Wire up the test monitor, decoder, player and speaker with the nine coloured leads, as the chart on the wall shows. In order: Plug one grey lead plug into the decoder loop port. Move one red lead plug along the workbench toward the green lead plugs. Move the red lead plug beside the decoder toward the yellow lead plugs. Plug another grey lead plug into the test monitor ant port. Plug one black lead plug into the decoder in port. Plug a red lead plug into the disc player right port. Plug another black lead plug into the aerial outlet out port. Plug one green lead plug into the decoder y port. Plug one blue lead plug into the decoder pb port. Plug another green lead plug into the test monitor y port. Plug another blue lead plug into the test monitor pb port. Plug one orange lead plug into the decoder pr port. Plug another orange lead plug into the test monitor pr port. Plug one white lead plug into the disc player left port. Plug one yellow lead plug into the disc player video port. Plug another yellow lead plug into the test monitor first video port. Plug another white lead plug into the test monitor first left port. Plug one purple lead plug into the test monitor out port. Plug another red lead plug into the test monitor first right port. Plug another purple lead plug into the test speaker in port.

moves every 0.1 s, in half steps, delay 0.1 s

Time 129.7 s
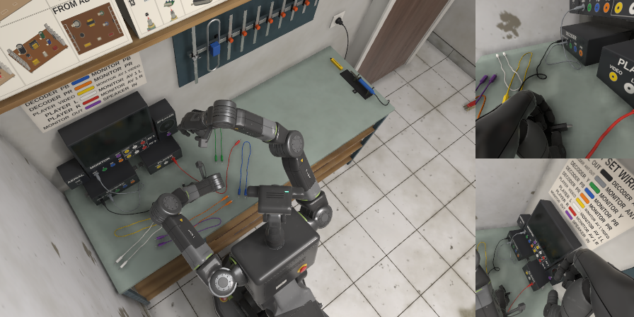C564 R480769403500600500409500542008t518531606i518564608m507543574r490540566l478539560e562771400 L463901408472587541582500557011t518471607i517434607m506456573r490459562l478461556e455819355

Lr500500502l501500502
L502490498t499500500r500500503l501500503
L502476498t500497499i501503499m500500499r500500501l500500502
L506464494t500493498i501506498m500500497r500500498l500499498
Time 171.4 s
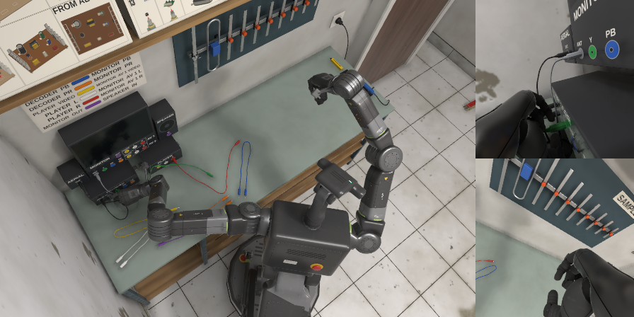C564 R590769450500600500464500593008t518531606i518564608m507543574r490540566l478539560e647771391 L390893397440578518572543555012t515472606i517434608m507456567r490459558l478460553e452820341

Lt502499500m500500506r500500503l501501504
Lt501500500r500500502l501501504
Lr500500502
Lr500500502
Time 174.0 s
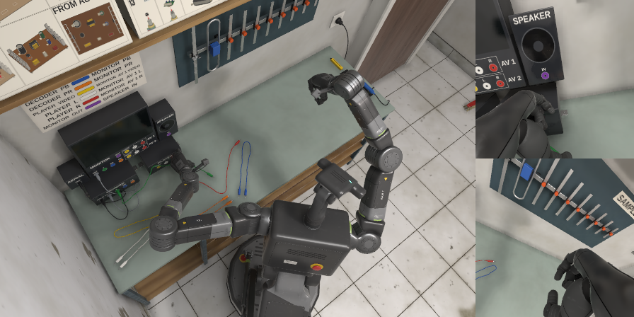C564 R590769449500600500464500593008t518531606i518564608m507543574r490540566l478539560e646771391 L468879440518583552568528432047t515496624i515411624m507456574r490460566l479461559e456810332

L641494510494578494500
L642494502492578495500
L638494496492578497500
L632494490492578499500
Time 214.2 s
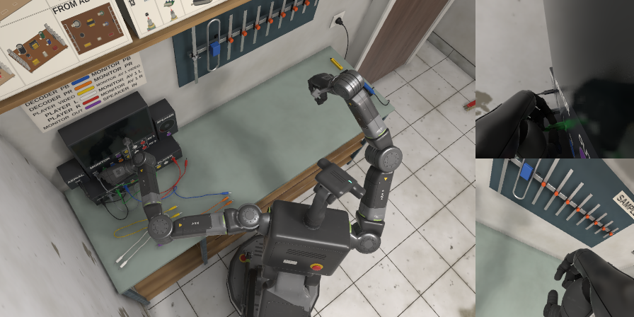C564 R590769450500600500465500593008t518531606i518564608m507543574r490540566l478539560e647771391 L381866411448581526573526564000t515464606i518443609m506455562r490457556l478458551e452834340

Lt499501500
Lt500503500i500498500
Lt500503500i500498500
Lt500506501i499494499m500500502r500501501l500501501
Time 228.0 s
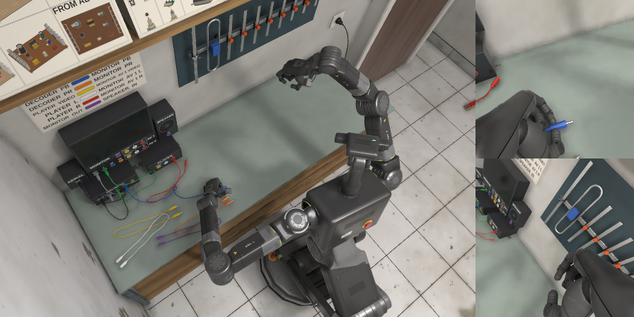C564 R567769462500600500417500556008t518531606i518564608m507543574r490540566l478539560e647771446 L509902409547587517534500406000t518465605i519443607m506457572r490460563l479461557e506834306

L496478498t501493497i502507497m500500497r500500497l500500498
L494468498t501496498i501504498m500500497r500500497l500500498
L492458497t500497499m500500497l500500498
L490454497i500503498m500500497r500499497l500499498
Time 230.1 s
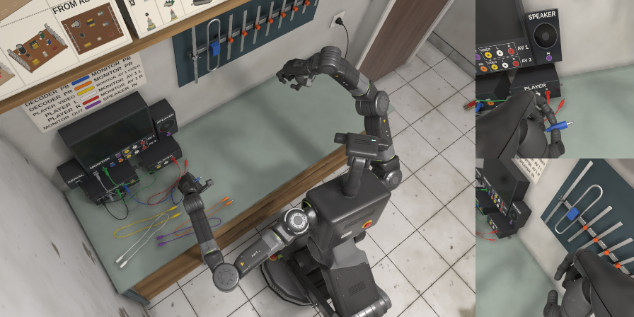C564 R566769462500600500417500556008t518531606i518564608m507543574r490540566l478539560e647771446 L475872407527586543573511433001t518465606i519443607m507455564r490457556l478458551e512836298

L381466493507434516500i501507496e480496524
L379470493505432516500t501492496i502508496r500500499
L377470495505432518500t501491495i502509495
L375472495503432518500l500500499
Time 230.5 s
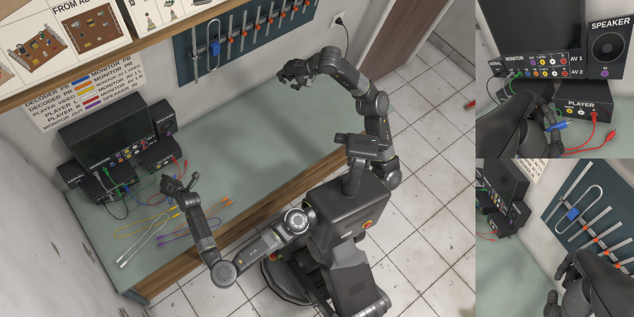C564 R567769462500600500417500556008t518531606i518564608m507543574r490540566l478539560e647771446 L450866406498585553593521470001t518464606i519443608m507455563r490457556l478458551e509835302

L378474499501432518500i501510495
L376476501499432518500
L384482505497438516500
L396490508495446514500
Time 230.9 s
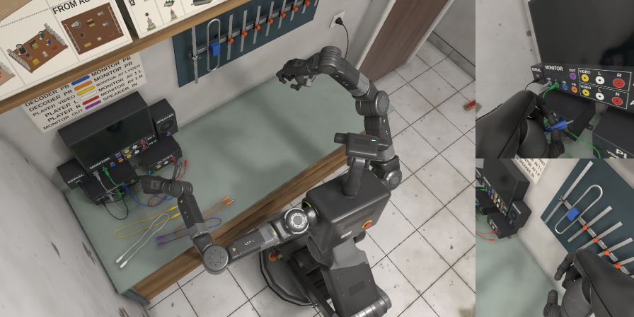C564 R566769462500600500417500556008t518531606i518564608m507543574r490540566l478539560e647771446 L425861405466582547594531513000t518464606i518443608m507455563r490457556l478458551e501831315

L415496510495456510500
L429500511495462508500
L439504515497468508500e485488599
L443510518497474508500
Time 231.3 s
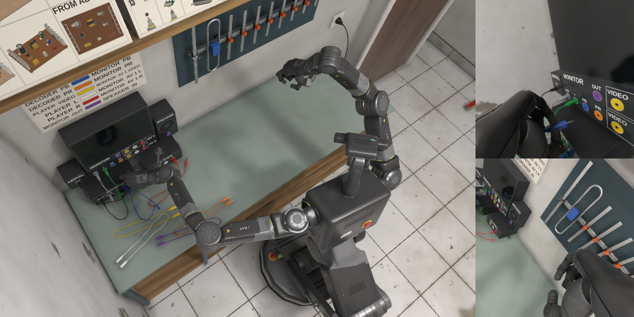C564 R566769462500600500417500556008t518531606i518564608m507543574r490540566l478539560e647771446 L405861406448580531583538541000t518464606i518443608m507455563r490457556l478458551e495828335

L449514522496480506500
L462522523496486502500
L477520520496492502500
L491510511498496502500
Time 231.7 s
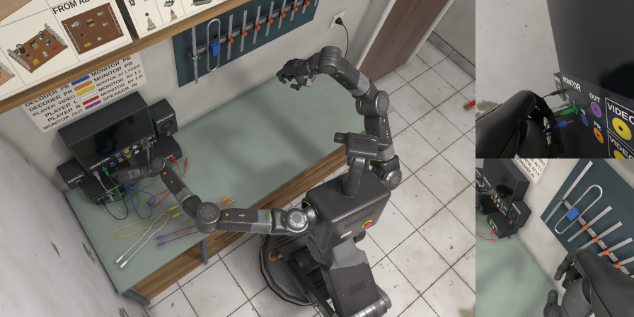C564 R567769462500600500417500556008t518531606i518564608m507543574r490540566l478539560e647771446 L394864409442578522575541551000t518464606i518443608m507455563r490457556l478458551e494828352

Lt501492497i502508495m500500499
Lt500495498i501506496r500499500
Lt500496498i501505497
L502498502m500500501l501500501
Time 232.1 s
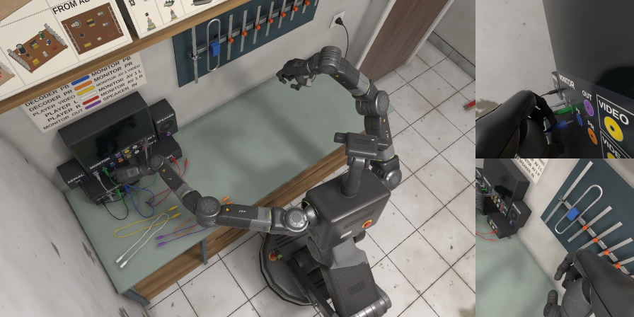C564 R567769462500600500417500556008t518531606i518564608m507543574r490540566l478539560e647771446 L393865410441578520574542552001t518465606i519443608m507455562r490457556l478458551e494829356

L500500504500498500500r500500501
L497500508
L497498508500496500500
L496498506
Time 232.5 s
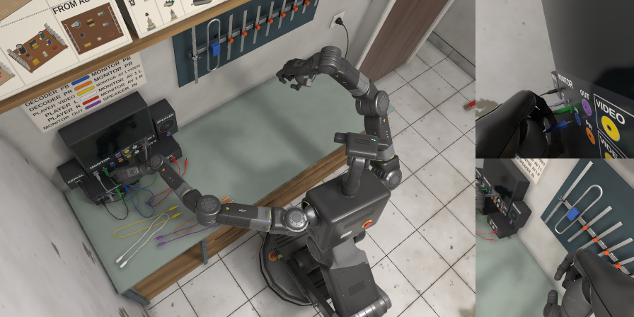C564 R566769462500600500417500556008t518531606i518564608m507543574r490540566l478539560e647771446 L392866411441578520574542553001t518465606i518443608m507455563r490457557l478458551e495829359

L496498506
L496498506
L499496508
L500494506
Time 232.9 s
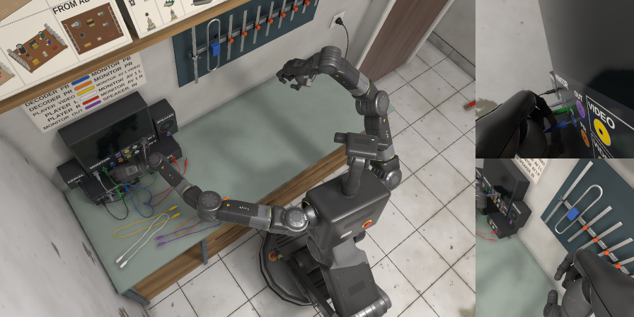C564 R566769462500600500417500556008t518531606i518564608m507543574r490540566l478539560e647771446 L391866413441578519573542554001t518465606i518443608m507455563r490457557l478458551e495830363

L500492504
L502494502t500495498i501506497
Lt501494497i501506496r500500499
Lt501493497i501507496
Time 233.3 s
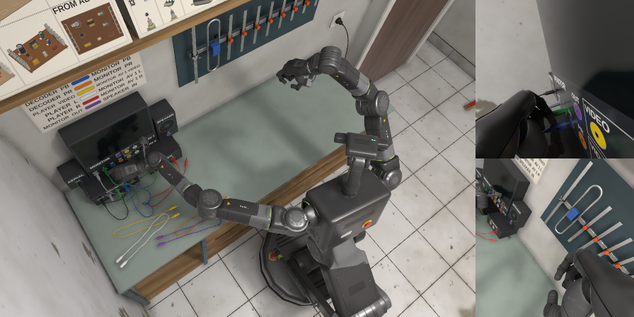C564 R567769462500600500417500556008t518531606i518564608m507543574r490540566l478539560e647771446 L390866413441578519573542554001t517465606i518443608m507455563r490457557l478458551e496830364

Lt501492496i502508495m500500499
L502496504t502486493i503513492m500501500
L501494508t503480487i504519486
L499494514t503479487
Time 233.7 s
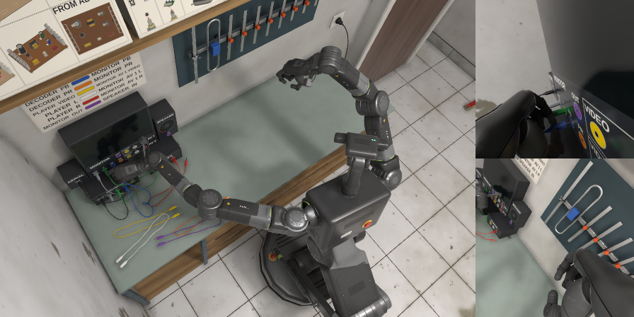C564 R567769462500600500417500556008t518531606i518564608m507543574r490540566l478539560e647771446 L390866413441578519573542554001t517465606i519444608m507455563r490457556l478458551e496830364

L497494520
L500496522i504520485m500499500
L500496528
L500498528
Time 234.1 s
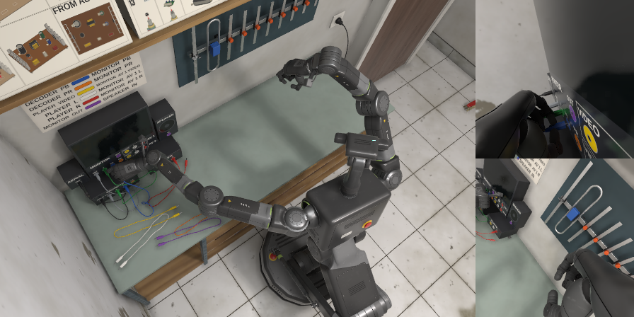C564 R567768461500600500417500556008t518531606i518564608m507543574r490540566l478539560e647771446 L389865415441578518572542554000t515464606i519443608m507455563r490457556l478458551e497831369

L500498530
L502498526
hold
hold
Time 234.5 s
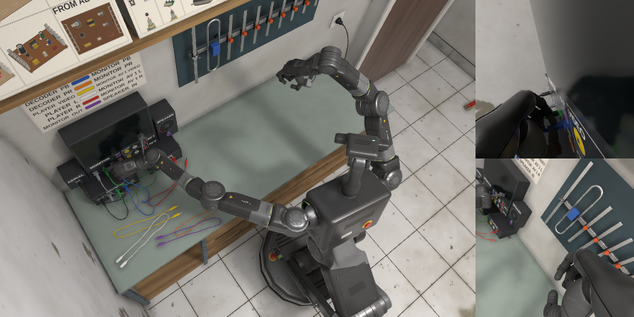C564 R567769461500600500417500556008t518531606i518564608m507543574r490540566l478539560e646771446 L388866417440578518572542555000t514464605i519443609m507455563r490457556l478458551e498832374

hold
L505498510500502500500
L504498500500500500500
L504498498
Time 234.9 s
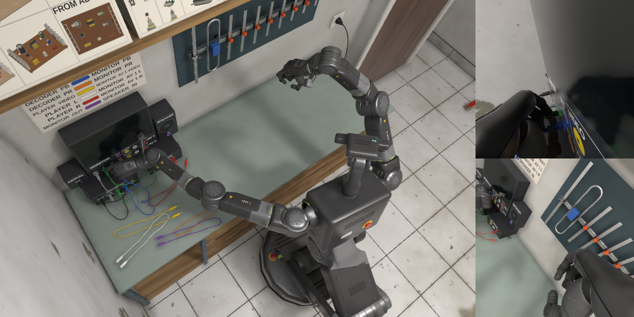C564 R567769461500600500417500556008t518531606i518564608m507543574r490540566l478539560e646771446 L388865417440578518572542555000t514463605i519443609m507455563r490457556l478458551e498832374

L504498500t505485491i503516489
Lt502495498i501506497
Lt500501500i500499500
Lt500502500
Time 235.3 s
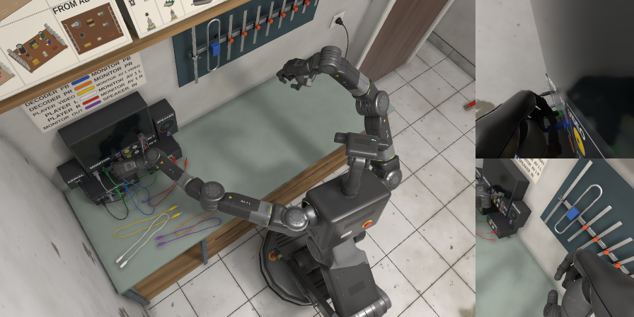C564 R567769462500600500417500556008t518531606i518564608m507543574r490540566l478539560e647771446 L388865417440578518572542555000t514464605i519443609m507455563r490457556l478458551e498832373

L504498502t500503500i500498500
Lt500503500i500498500
Lt500505501i499493500m500501502r500501501l500501501
Lt501505501i498492499m500501505r500500503l500502504
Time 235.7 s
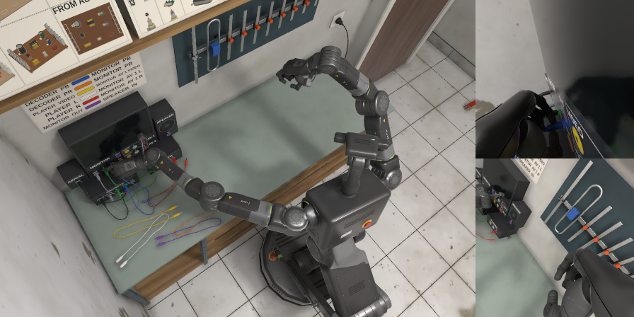C564 R566769462500600500417500556008t518531606i518564608m507543574r490540566l478539560e647771446 L388866417440578518572542555005t514467605i519440609m507455563r490457556l478458551e498832373

Lt503504501m500502507r500502506l500501503
Li500499500m500501507r500501503l501502503
Li500501500m500500505r500503504l501501504
Lm500500503r500502503
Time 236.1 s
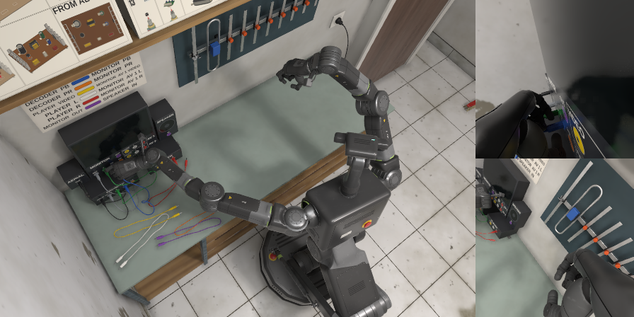C564 R567769462500600500417500556008t518531606i518564608m507543574r490540566l478539560e647771446 L388866417440578518572542555012t517472606i517433608m507457571r490459561l479461555e498832373

Lm500500502r500501503
Lr500500502l500500502
hold
Lr500499502
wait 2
L506494498
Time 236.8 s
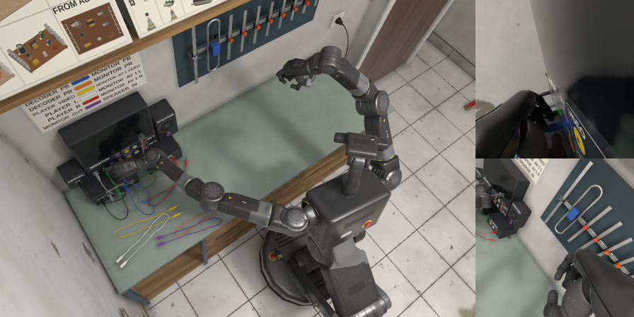C564 R567769462500600500417500556008t518531606i518564608m507543574r490540566l478539560e647771446 L388866417440578518572542555012t517472606i517434608m507457574r490460566l479461560e498832372

hold
hold
hold
L514480497
L522466496
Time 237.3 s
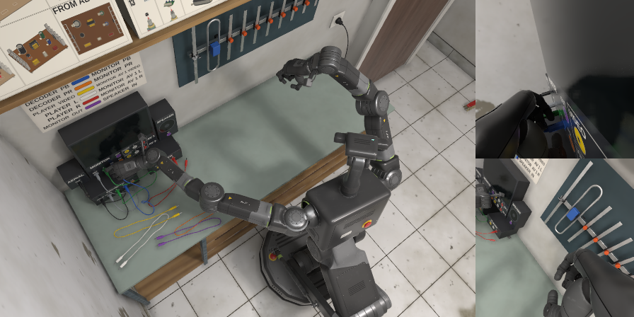C564 R567769462500600500417500556008t518531606i518564608m507543574r490540566l478539560e647771446 L389865417440578518572542555012t517472606i517434608m507457574r490460566l479461560e497832372

L533454484
L544458469e486470423
L559460452500504498500
L572462441500510496500t500501500
